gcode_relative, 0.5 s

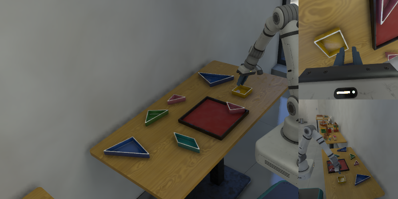R 531 -141 99, 30 22 -93, 8 96 25, 20. Base. Camera -555 1165 1127, 72 -44 -54, -59 -80 -14

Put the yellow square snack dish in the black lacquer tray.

G91 G1 X19.5 Y-64.7 Z-21.3 A-12.2 B-6.6 C10.7 S19.7
